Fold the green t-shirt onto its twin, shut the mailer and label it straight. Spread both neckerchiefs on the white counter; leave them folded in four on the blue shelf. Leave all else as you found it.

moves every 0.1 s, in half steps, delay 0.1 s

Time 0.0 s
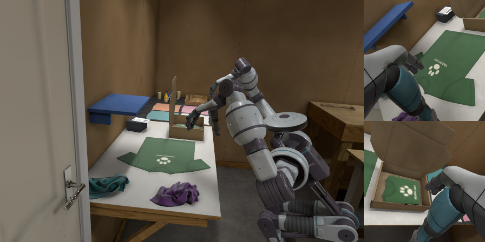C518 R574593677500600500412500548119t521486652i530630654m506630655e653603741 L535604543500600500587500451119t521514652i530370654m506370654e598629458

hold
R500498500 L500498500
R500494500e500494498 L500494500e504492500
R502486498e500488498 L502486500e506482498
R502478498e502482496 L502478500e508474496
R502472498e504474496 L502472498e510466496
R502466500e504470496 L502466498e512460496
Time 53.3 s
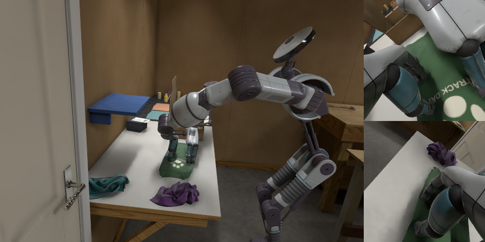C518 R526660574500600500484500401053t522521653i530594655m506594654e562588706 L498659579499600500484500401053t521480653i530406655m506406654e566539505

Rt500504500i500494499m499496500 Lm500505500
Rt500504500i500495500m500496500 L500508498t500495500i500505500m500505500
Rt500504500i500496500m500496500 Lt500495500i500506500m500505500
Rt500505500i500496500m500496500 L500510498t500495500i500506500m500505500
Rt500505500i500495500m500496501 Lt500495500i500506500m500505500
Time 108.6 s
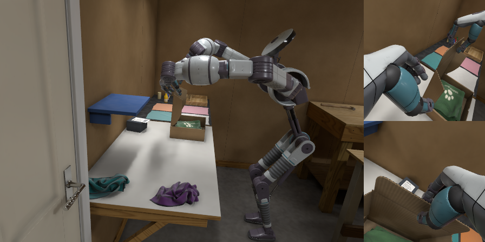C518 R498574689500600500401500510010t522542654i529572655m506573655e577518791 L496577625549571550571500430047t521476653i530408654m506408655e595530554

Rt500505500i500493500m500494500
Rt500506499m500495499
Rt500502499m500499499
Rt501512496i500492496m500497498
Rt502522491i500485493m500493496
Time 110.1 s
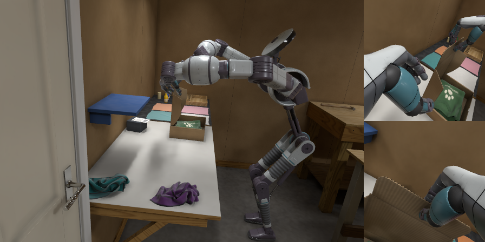C518 R496574690480598502403480511000t520549652i525566655m507566654e579516792 L496577625549571550571500430047t521476653i530408654m506408655e595530554

R494510500502500528500
R494512500504500528500
R494516500504500528500t506526489i504478490m500490495e496506496
R492520501504500528500e496504494
R492522501504500526500
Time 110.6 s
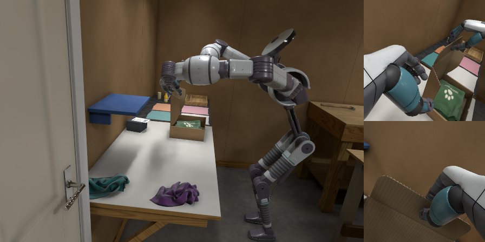C518 R494575690457590505411456510000t520550652i525566655m506567655e579517793 L497577625549571550571500430047t521476653i530408654m506408655e595530554

R490526501504500526500
R488530501504500528500
R486534501504500528500
R488536501502500528500t505525489i504479491e483528487
R486538501502500528500e483526483
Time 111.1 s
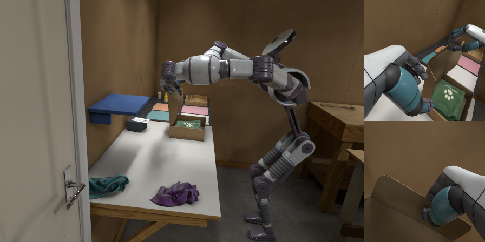C518 R492577691436576507424435508000t520551652i525567655m506568655e577520792 L497577625549571550571500430047t521476653i530408654m506408655e595530554

R486540501504500526500
R488540499504500526500
R486538499504502526500
R486538499504502526500e478536475
R486536499504500526500e480534475
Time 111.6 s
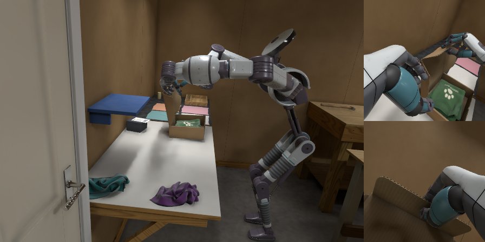C518 R488582691419558509443418507000t520551652i527568655m506568655e573527788 L497577625549571550571500430047t521476653i530408654m506408655e595530554

R488534499502500524500e482530477
R490532499501500520500
R492526499501500514500
R494522496503500508500
hold
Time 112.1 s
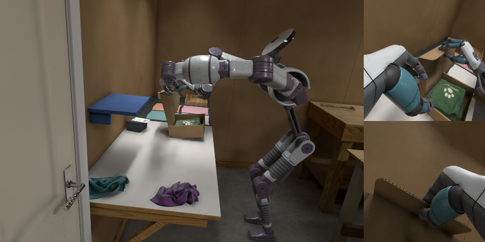C518 R486586691409541510459409505000t520550652i527567655m506568655e569534783 L496577625549571550571500430047t521476653i530408654m506408655e595530554

hold
R498510498500500498500
hold
R500510498
R504510498500500502500
R508510497500500506500
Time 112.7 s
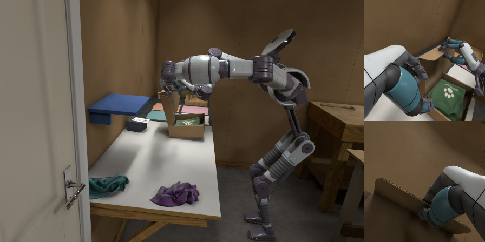C518 R486586691409539510461408505000t520550652i527567655m506568655e568534782 L496577625549571550571500430047t521476653i530408654m506408655e595530554

R514512497501500510500
R518514499503500512500e494532500
R518516499503500514500e492542503 Le502504498
R516514499501502514500e492538501
R518522499501502514500e490546497
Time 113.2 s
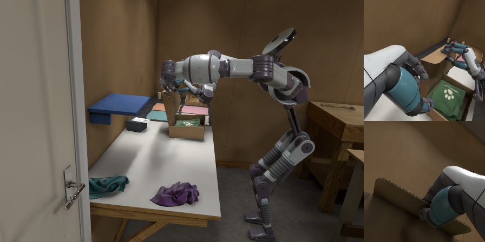C518 R490587691405528510472404503000t521550652i527567655m506568655e567539782 L496577625549571550571500430047t521476653i530408654m506408655e596529554

R516508499501500516500t504527489m500490496e494536496
R518518501503500514500e494542498
R516514501503500516500e496536500
R516518501501502516500e494540494
R516518501501502514500e496540498
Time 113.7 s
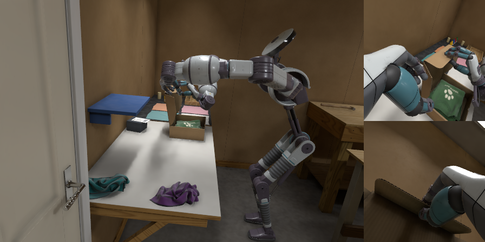C518 R495588690401513510487401501000t520550652i527567655m505568655e566549782 L497577625549571550571500430047t521476653i530408654m506408655e596530553

R514520501501502514500e496540498
R512514501501500514500e498534502
R510518501501500510500e498536502
R504512504500500506500e500526504
R500510504e500516504
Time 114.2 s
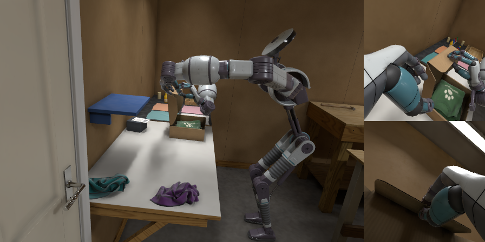C518 R499590690401501511499400500000t520550653i527567655m505568655e565557781 L496577625549571550571500430047t521476653i530408654m506408655e595530554

hold
hold
hold
R512496501499502486500t502516494i501489496m501495497e508510522
R526484500498502476500t500501500i500499500m500499500e515518543
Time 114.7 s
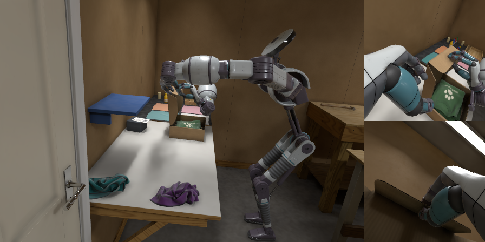C518 R500590689401501511499400500000t520549653i527567655m505568655e565559782 L496577625549571550571500430047t521476653i530408654m506408655e596531553

R530478500496500472500t500499500i500501500m500501500e517526549
R524480500496500472500e515528543
R518482499498500472500t500499499i500500499m500501499e515530539
R512482499498500472500t500499500i500500499e514530533
R508484501496500472500t500496500i499504500m500504500
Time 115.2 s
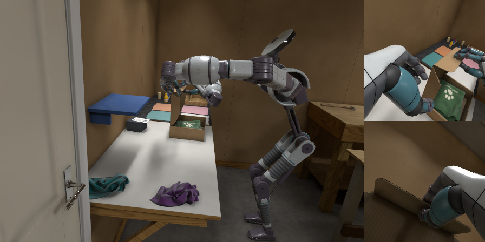C518 R506585689404525511475403503002t520547652i527570655m505570655e568565792 L496577625549571550571500430047t521476653i530408654m506408655e595531553

R508486501496500474500t500492501i501509500m500508500
R506486500498500474500t501489500i501513499m501512499
R502488500498500474500i503511498m501510499
Rt501495500i502504500m500504500
R502498500498498494500i501499501m500499501
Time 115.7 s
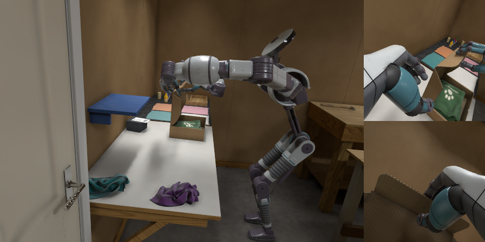C518 R508582689412547511453412505026t521536653i529583653m506583654e570566796 L496577625549571550571500430047t521476653i530408654m506408655e595531553

hold
R500500500500500500500i500498500
Rt500498500i500501500m500502500
R502498498t500494500i500505500m500505500
R506496498t500491500i500509500m500509500e500492498
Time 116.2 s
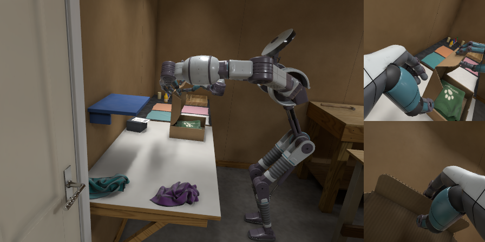C518 R508582689413548510453412505028t521534653i530582655m506582655e570566797 L496577625549571550571500430047t521476653i530408654m506408655e595531553

R512492497t500491500i500509500m500509500e498486496
R516490497e498490498
R518492497
R518486497
R522488498500500498500
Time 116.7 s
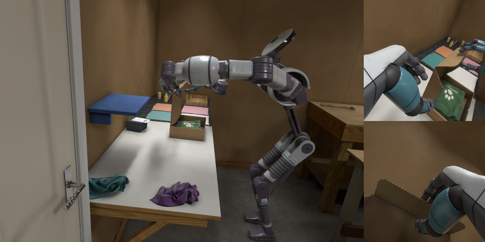C518 R512580688413548510453412506048t521524653i530592655m506592655e570564796 L496577625549571550571500430047t521476653i530408654m506408655e596531553

R524486496
R526482496e498486494
R526482496
R524484496500500498500
R522488498 L502502500
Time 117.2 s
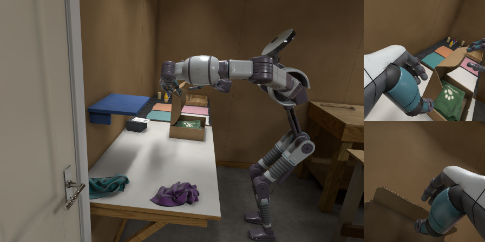C518 R518576687413548509452413505048t521524653i530592655m506592655e570562795 L496577625549571550571500430047t521476653i530408654m506408655e595530554

R518488499
R514490499502500498500 L500500500
R510490503502498494500
R507492508501496490500
R505492518501492486500e518486535
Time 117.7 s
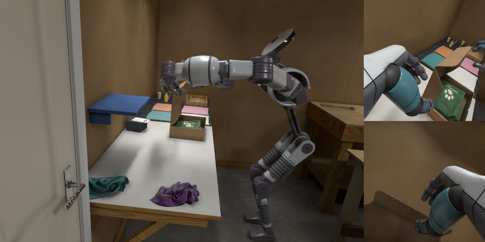C518 R522573687415552509449414504048t521524653i530592655m506592655e570561795 L496577625549571550571500430047t521476653i530408654m506408655e596530553

R506490526501490484500e525484548
R505490538499490482500e534486562
R505492546499490482500e541490569
R506490554501490482500e548488577
R506492558501490482500e554488580
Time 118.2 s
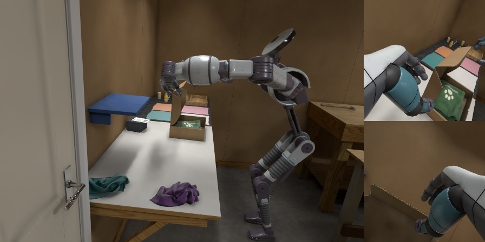C518 R524571696423564503436423499048t521524653i530592655m506592655e577557808 L496577625549571550571500430047t521476653i530408654m506408655e596530553

R506494562501490482500e562488586
R505492566499490482500e570488585
R507494568499490482500e574492581
R505494568501490482500e576492577
R503492566501490482500e577488571
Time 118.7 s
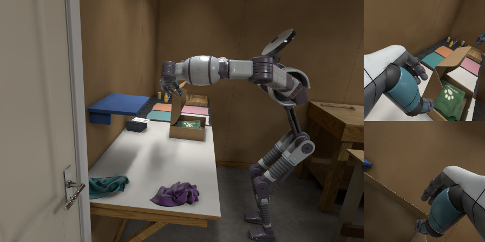C518 R526570712434575497425434493048t521524653i530592655m506592655e593554829 L496577625549571550571500430047t521476653i530408654m506408655e596530553

R502496564501490482500e577492565
R502496558501490482500e570494555
R502496554499490482500e565492546
R499496548495488480500e565492544
R499496542493488480500
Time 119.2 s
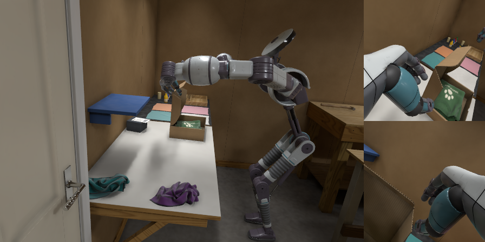C518 R527570727448585492416447485048t521524653i530592655m506592655e612552845 L496577625549571550571500430047t521476653i530408654m506408655e596531553

R500498526495492486500
R499500510498496494500
hold
hold
R500500498
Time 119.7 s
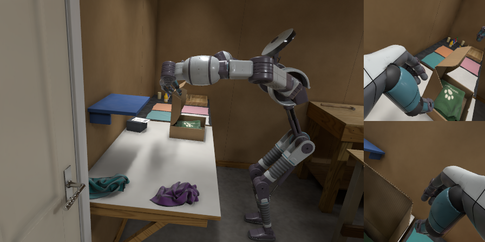C518 R527570732456589486413454482048t521524653i530592655m506592655e620552850 L496577625549571550571500430047t521476653i530408654m506408655e596530553

hold
R499500510496496494500
R492502527489488485500
R485504541482482475500
R481504547480480473500
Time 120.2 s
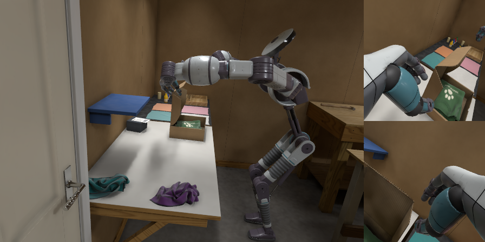C518 R527570734463591480411459480048t521524653i530592655m506592655e623552851 L496577624549571550571500430047t521476653i530408654m506408655e596530553

R477504546480480473500
R473504544480480473500
R469506540478480473500
R467508540478480471500
R465512539480480471500
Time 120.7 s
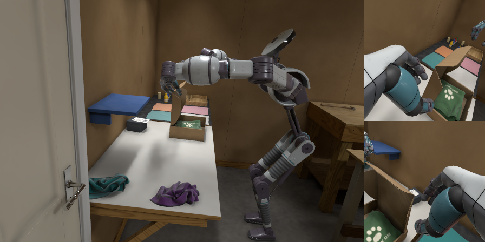C518 R522572745491591459408477469048t521524653i530592655m506592655e630555855 L496577625549571550571500430047t521476653i530408654m506408655e596530553

R464510535480480473500e473512488
R464512529480480473500
R466512524480482473500
R465516520480482473500
R467514516480480473500
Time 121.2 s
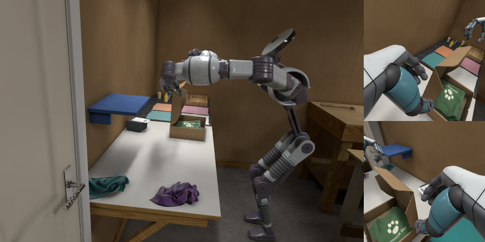C518 R514574752521581445411493456048t521524653i530592655m506592655e622559851 L496577625549571550571500430047t521476653i530408654m506408655e596530553

R469514508484484477500
R472514502491490487500 L498502504
R476512496498496494500 L495504508
R477510492 L493506515
R475514486 L487508521
